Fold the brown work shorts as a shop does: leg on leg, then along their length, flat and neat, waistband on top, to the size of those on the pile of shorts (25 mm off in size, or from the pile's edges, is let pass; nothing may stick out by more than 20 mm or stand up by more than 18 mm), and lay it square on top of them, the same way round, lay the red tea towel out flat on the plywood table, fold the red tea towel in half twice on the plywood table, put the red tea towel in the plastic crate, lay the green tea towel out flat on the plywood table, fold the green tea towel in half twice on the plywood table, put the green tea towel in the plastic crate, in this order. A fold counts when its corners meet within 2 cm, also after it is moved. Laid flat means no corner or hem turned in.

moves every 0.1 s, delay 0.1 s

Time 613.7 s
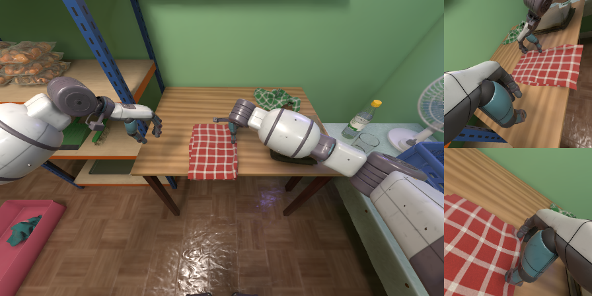C551 R516647390500600500507500600084t522506653i530610654m506610654e611596300 L431614352500600500429500429030t522467653i530416654m506416654e343581248 E500552

R503473491500498500500t499505500i500494500m500495500
R500476480500496500500t500505500i500495500m500495500e513490497
R496481469500495500500t500505500e514492494
R494489463500495500500t500507500i500495500m500498500e513497492
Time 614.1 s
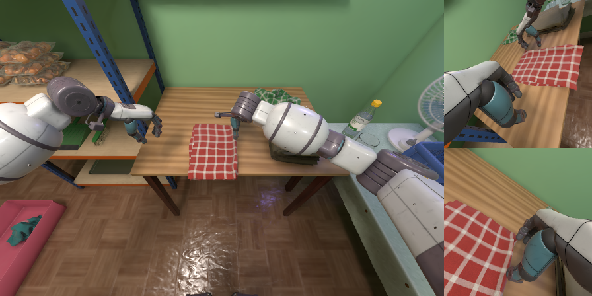C551 R517638386500600500504500600069t521512653i530602654m506603654e615593300 L431614352500600500429500429030t522467653i530416654m506416654e343581247 E500552

R494495463499496500500t501520498i500486499m500494499e511501491
R493500463499496500500t500501500i500499500m500499500e508504491
R493500464499496500500t500494500i500505500e507504492
R492503464499496500500t499490501m500503501e506505492
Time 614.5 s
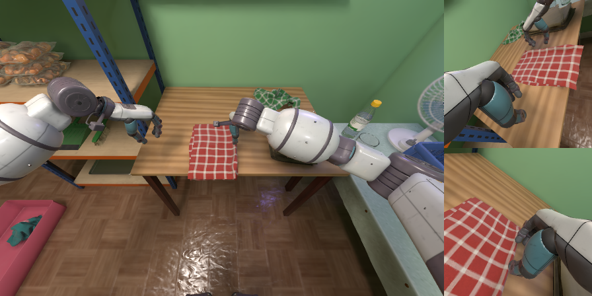C551 R515635372500600501498499600049t522526652i529593654m506598654e620593296 L431614352500600500429500429030t522467653i530416654m506416654e343581248 E500552

R492503465499497500500e505505492
R494506469500498500500
R497510474
R499512481
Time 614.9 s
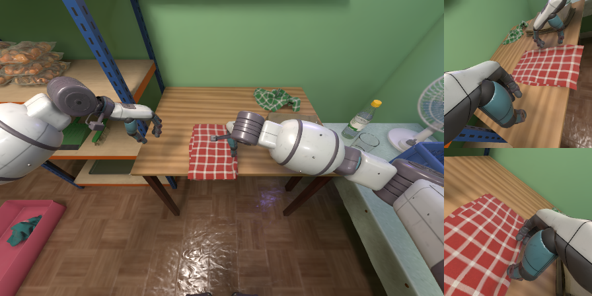C551 R512636357500600501494499600064t521516653i530600654m506600655e622595292 L431614352500600500429500429030t522467653i530416654m506416654e343581248 E500552

R499511487
R500507494
R500503498
hold
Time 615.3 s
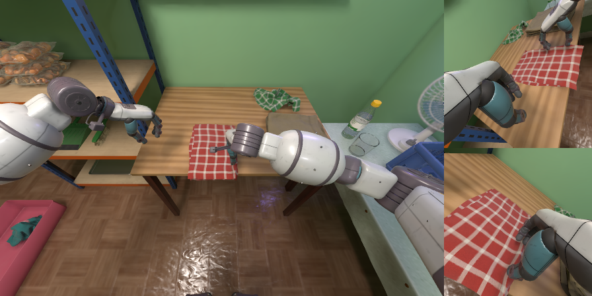C551 R512640351500600501493499600064t521516653i530600654m506600655e623598289 L431614352500600500429500429030t522467653i530416654m506416654e343581248 E500552

hold
R502505500
R504510500
R505513500
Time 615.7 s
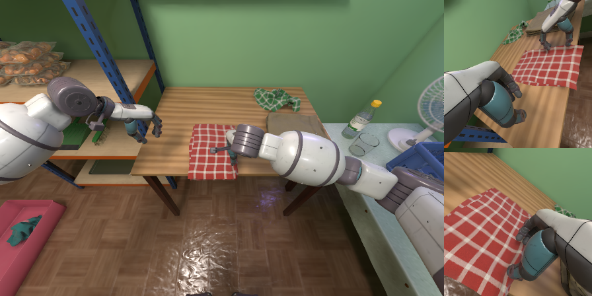C551 R512641351500600500493500600064t521516653i530600654m506600655e624598289 L431614352500600500429500429030t522467653i530416654m506416654e343581248 E500552

R505512500
R504510500e504499497
R503509500
hold
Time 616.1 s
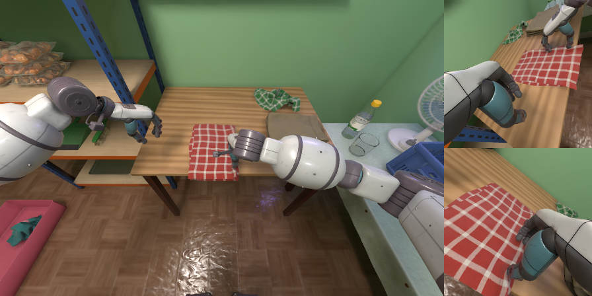C551 R514646351500600500493500600064t521516653i530600654m506600655e625599287 L431614352500600500429500429030t522467653i530416654m506416654e343581248 E500552

R501503500
hold
hold
hold
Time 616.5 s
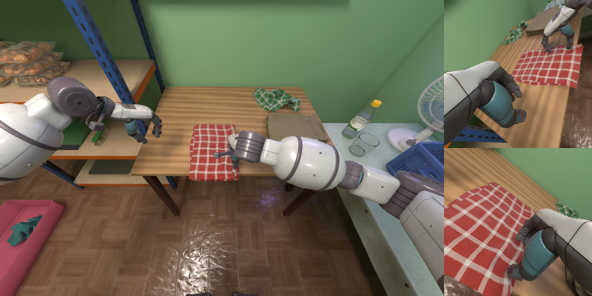C551 R514647351500600500493500600064t521516653i530600654m506600655e625599286 L431614352500600500429500429030t522467653i530416654m506416654e343581248 E500552

R500501500
R501503500
R501504500m500500499
R501504500
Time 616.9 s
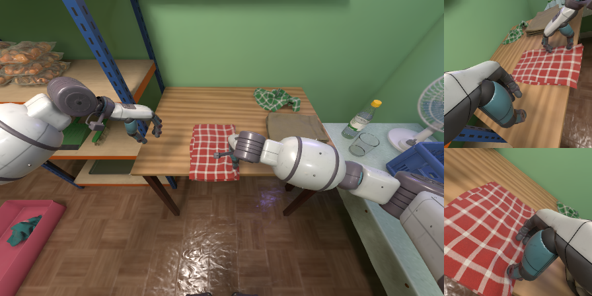C551 R514647351500600500493500600064t522516653i530600654m506600655e626599286 L431614352500600500429500429030t522467653i530416654m506416654e343581248 E500552

hold
Rm500500501
hold
hold
Rt499499500
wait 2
Rm499500500
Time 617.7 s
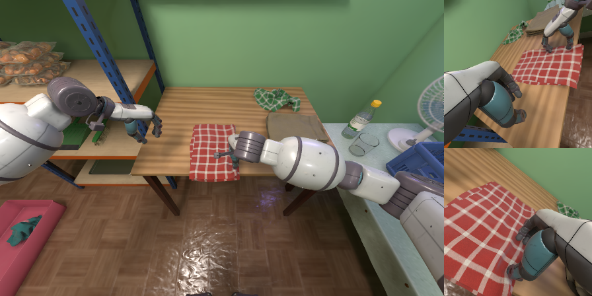C551 R514648352500600500493500600064t522516653i530600654m506600655e626599286 L431614352500600500429500429030t522467653i530416654m506416654e343581248 E500552

R501502500t500501500i500498500m500498500 L501501501
R501494499500499500500t500505500i500495500m500495500 L503503503500503501500
R502485499500497500500t500509500i500492500m500491500 L505505505500507501500
R501478499500495499500t500511500i500490500m500495500 L509507509500510501500
R498477498499492499500t500504500i500496500m500495500 L511510511499512501500
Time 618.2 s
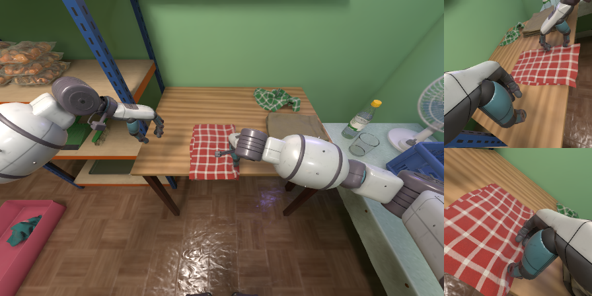C551 R515644351500600500491500600051t522522653i529594654m506593654e626598286 L432615354499600500425500434030t522467653i530416654m506416654e344582249 E500552

R491482497497489499500t500503500i500496500m500496500 L514512512499513502500
R486487496496487499500t500504499i500497500m500498500e498488512 L515512513498513503500
R479491496496486499500t501519496i500488498m500494498e492490515 L517512514498513504500
R475493495496486499500t500501500i501500500m500499500e488493516 L518512514498513504500
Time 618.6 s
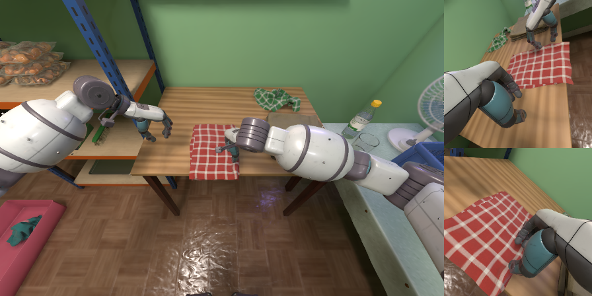C551 R511637350502600497476504597040t522528653i529587654m506589654e627593290 L438620359496600499414496449030t522467653i530416654m506416654e350588258 E500552

R473495494496486499500t500505500i500497500m500497500 L518513513498513503500
R473496493496486499500t499491502i500505501m500502501 L517514513498513503500
R475498493496486499500i500503501 L517515513499513504500
R478500493496486499500 L517516512499512504500
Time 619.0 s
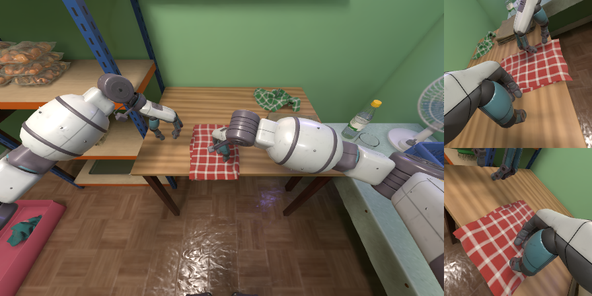C551 R500635347505600492457509590035t522531653i530586654m506587654e621592296 L444625364491600497407491466030t522467653i530416654m506416654e359592270 E500552

R480503493496486499500t500498500 L517517512499512504500
R480504492497485498500 L516518512499511504500
R480507492497485498500e487497512 L516520512500511504500
R481509492497486498500 L515520512500511504500
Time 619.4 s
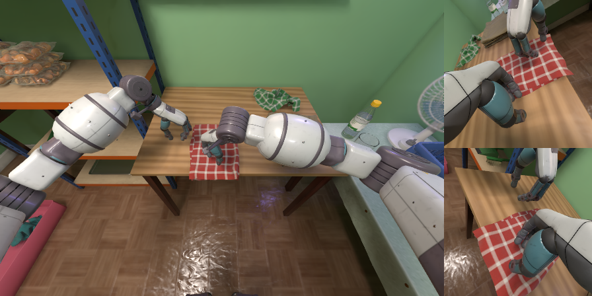C551 R492636343510599489440515578040t521528653i530588655m506588654e614591301 L451633369485599498403485482030t522467653i530416654m506416654e368595279 E500552

R483510492497488498500 L515520511500511504500
R485510492497489499500 L514518509500510503500
R489509493498491499500 L511515507500507502500
R492507495498493499500 L507511505500505502500
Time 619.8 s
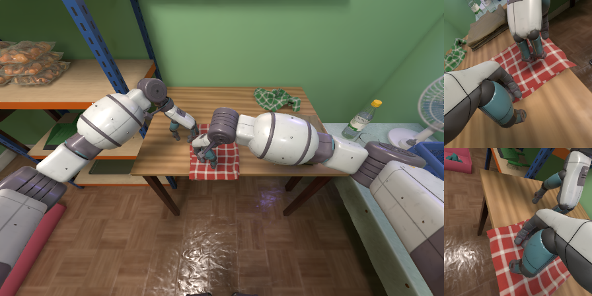C551 R485640340515598487428520566040t521528653i530588655m506588654e609591305 L456640373480598500402480497030t522467653i530416654m506416654e376597286 E500552

R496503498 L503506503
R498501499
L500500500500500500500
hold
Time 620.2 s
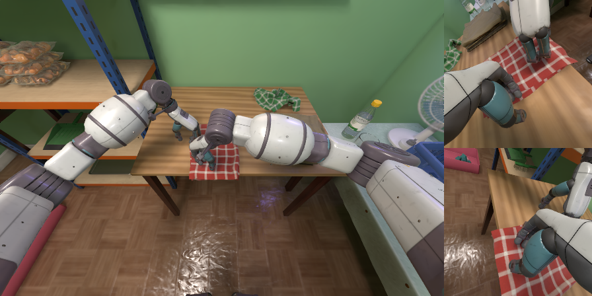C551 R484641339516598487425521563040t521528653i530588655m506588654e607591306 L458642374479598500402479500030t522467653i530416654m506416654e379598289 E500552

R500500500 L501501500
R500503500 L501504500e499498500
R500506500 L502508500
R500508500 L501508500
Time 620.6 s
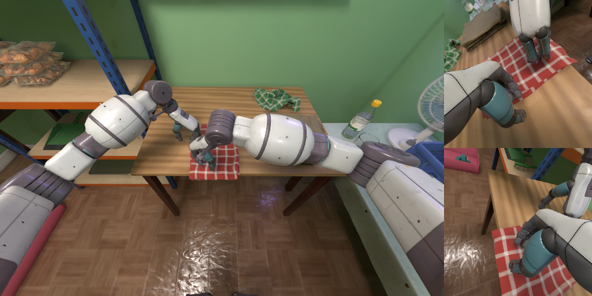C551 R484642339516598487425521563040t521528653i530588655m506588654e607591306 L458643374479598500402479500030t522467653i530416654m506416654e379598289 E500552

R500507500 L501508500
R500506500 L500505500
R500504500 L500504500
hold
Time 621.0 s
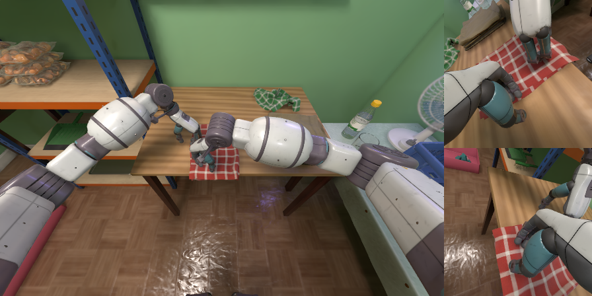C551 R484645339516598487425521563040t521528653i530588655m506588654e607593305 L458646374479598500402479500030t522467653i530416654m506416654e379598289 E500552

L500501500
hold
hold
L500501500
L500502500
L500503500
L500504500i501500501
L499504500
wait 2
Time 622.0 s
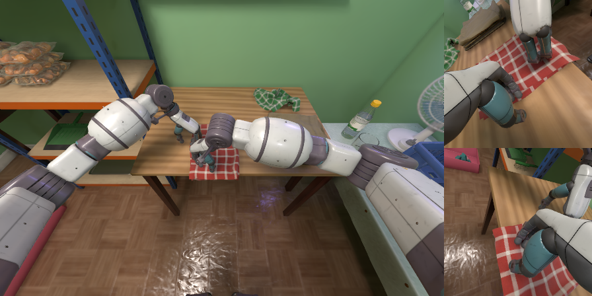C551 R484645339516598487425521563040t521528653i530588655m506588654e607593305 L459647375480598501402480500029t522467653i530418654m506416654e380599289 E500552

hold
R500501501 Li500498501
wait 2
R500501500 Li500497500
R500502499
R500502498
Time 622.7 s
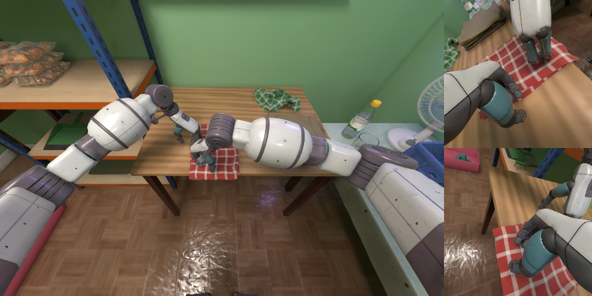C551 R484646339516598487425521563040t521528653i530588655m506588654e607593305 L459647375480598500402480500030t522467653i530418654m506416654e379599288 E500552

R500502497 L499503500i500497501
R500501496
R500501496 L499504500
R500501496 Li500497501
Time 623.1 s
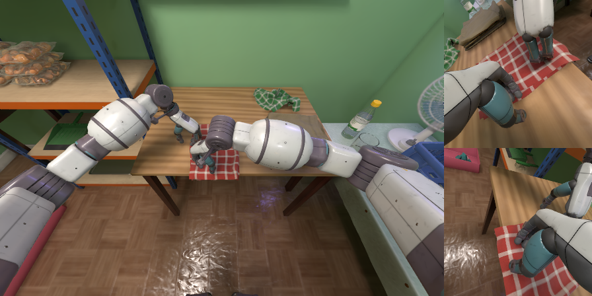C551 R484646338516598487425521563040t521528653i530588655m506588654e607594304 L459647375480598500402480500030t522467653i530417654m506416654e379599288 E500552

R500502496
R500502496
R500502496
R500502497 Li500496501
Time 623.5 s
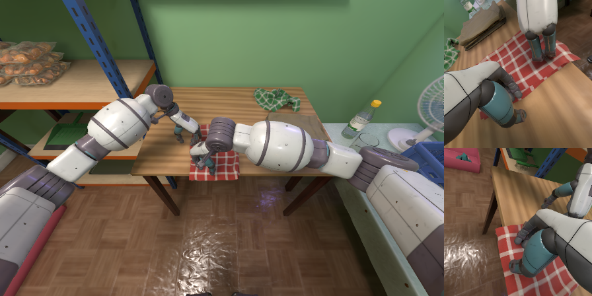C551 R484646336516598487425521563040t521528653i530588655m506588654e607594304 L458647375480598500402480500030t522467653i530418655m506416654e379599289 E500552

hold
L499504500
hold
Ri500500499
Li501496501
R500502499
R500502498
R500501497 Li500495501
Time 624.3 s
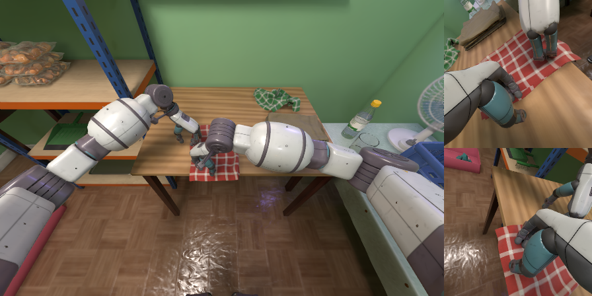C551 R484646335516598487425521563040t521528653i530588654m506589654e608594304 L458647375480598500402480500030t522467653i530417655m506416654e379599288 E500552

R500501497
R500501497i500500501
R500502498
hold
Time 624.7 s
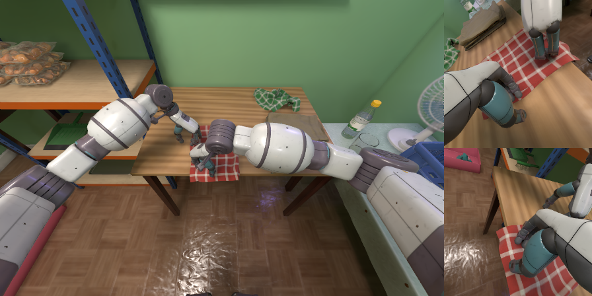C551 R484646334516598487425521563040t521528653i530588654m506588654e608595303 L458647375480598500402480500030t522467653i530417655m506416654e379599289 E500552

R500502499
Ri501500500
hold
Rm500499500
hold
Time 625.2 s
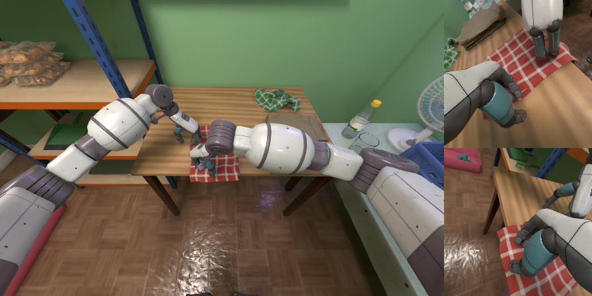C551 R484646334516598487425520563040t521528653i530588655m506589654e608595303 L458647375480598500402480500030t522467653i530417655m506416654e379599289 E500552

hold
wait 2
R500494500 L500495500
R501485500 L500487500
R502477500502501501500 L499478500500498499500
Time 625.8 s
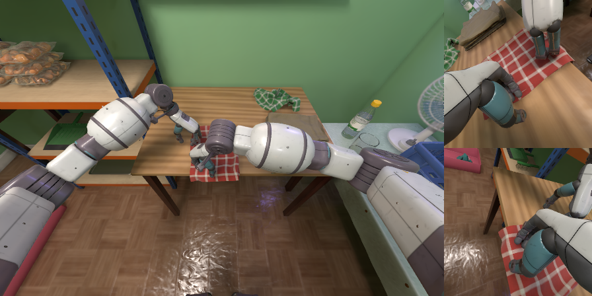C551 R484645334516598487425521563039t521528653i530588655m506588654e608595303 L458645374479598500402479500032t522467653i530414655m506416654e379598288 E500552

R505474500503503503500m500501500 L498475498500495498500i500503499
R511474500504505504500 L497474495501492496500i500504499
R518476502505506505500 L496476492501491495500
R527480503505506505500e532490484 L494479490500491495500
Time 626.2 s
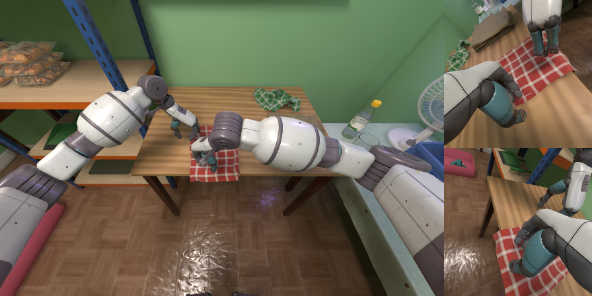C551 R487635334511599491428515567040t521528653i530588655m506589654e612592303 L458635373483599500402483492031t522467653i530416655m506416654e377596288 E500552

R533483504505506505500e537488479 L492482487500491495500
R537486505504506505500 L492486486500491496500
R536490504504505505500 L492490486500492496500
R531495503503504503500 L493495487500494497500
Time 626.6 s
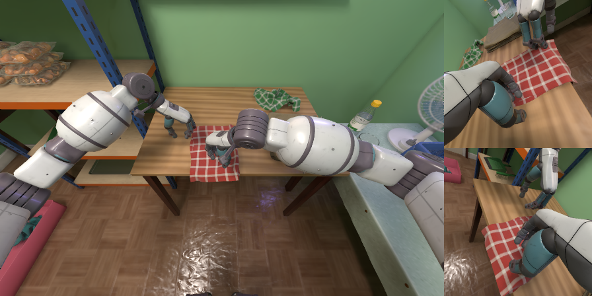C551 R500628336503600497433505574040t521528653i530588655m506589654e626588295 L455628368489599498403489479030t522467653i530416655m506416654e370595281 E500552

R524498503503503502500 L494497491500496497500
R513500502 L497499495
hold
R500500501
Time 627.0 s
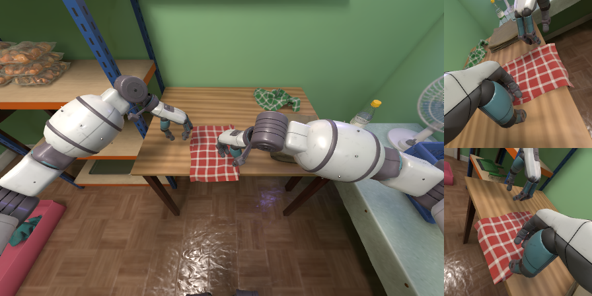C551 R508627337500600500435500576040t521528653i530588655m506589654e636586286 L453627365493600498404493475030t522467653i530416655m506416654e365596276 E500552

hold
B499501500
B491505500
B478511499
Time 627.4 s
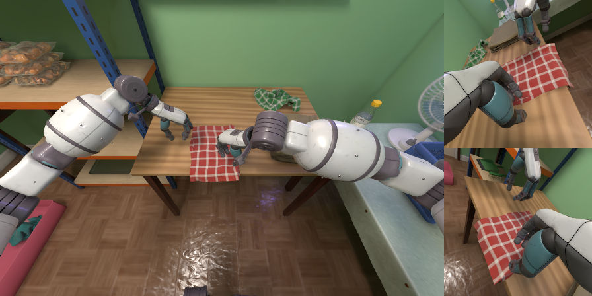C551 R508627337500600500435500576040t521528653i530588655m506589654e635586286 L453627365493600498404492475030t522467653i530416655m506416654e365595276 E500552

R499498498500500500500 B464519499
R498496495 B456523499
B456524499
B465519499
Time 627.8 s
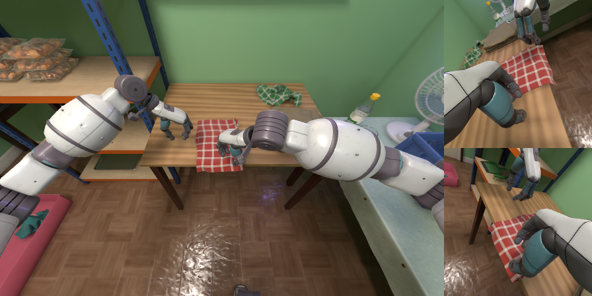C551 R508627337500600500435500576040t521528653i530588655m506589654e637586289 L453627365493600498404492475030t522467653i530416655m506416654e367595279 E500552

B480511499
hold
hold
hold
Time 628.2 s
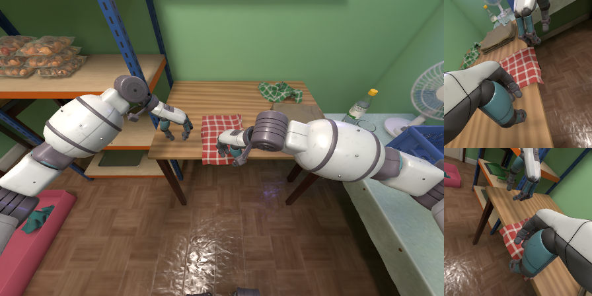C551 R508627337501600500435500576040t521528653i530588655m506589654e636586287 L453627365493600498404493475030t522467653i530416655m506416654e366596276 E500552

hold
hold
hold
hold
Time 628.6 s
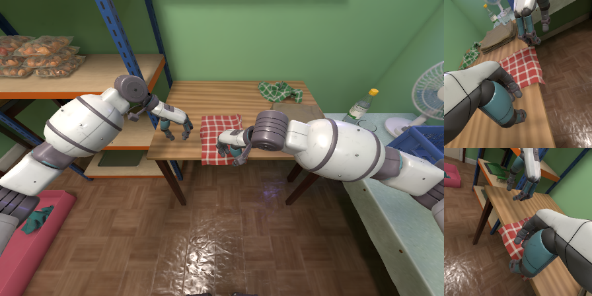C551 R508627337500600500435500576040t521528653i530588655m506589654e636586287 L453627365493600498404493475030t522467653i530416655m506416654e366595276 E500552

hold
hold
hold
R502500498502501501500t500497500i499502500m500502500 L501500495501498498500t500503500i500497500m500497500
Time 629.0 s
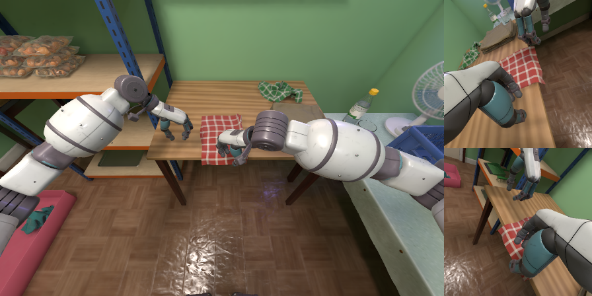C551 R508627337500600500435500576040t521528653i530588655m506589654e636586286 L453627365493600498404492475030t522467653i530416655m506416654e366595276 E500552

R505501496504502503500t500494500i499506500m500505500 L502500490502495496500t500507500i500494500m500494500
R508502494506503504500t500491500i500509500m500508500 L503501484504492493500t500510500i500491500m500491500
R510502492508503505500t500490500i500510500m500510500 L505500481505490491500t500511500i500490500m500490500
R510503492508504506500t500490500i500509500m500510500 L505501479505489490500t500511500i500489500m500489500
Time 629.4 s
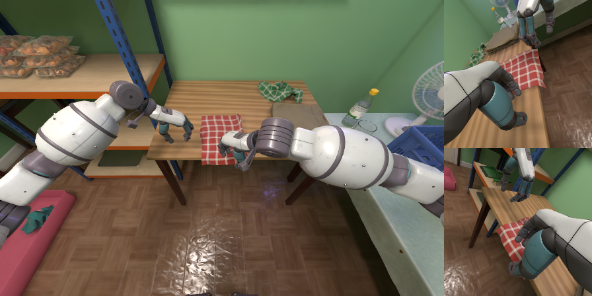C551 R510627336496600506438493578054t521521653i530596655m506595654e639586282 L455627361499600501406500467046t521475653i530409655m506409654e362597270 E500552

R511504492508504506500i500506500 L505502480505489490500t500511500i500490500m500490500
R511505493508504506500m500503500 L505503481505489490500
R510505493509504506500 L505503482506489491500
R509505494509504506500 L506502482506490491500
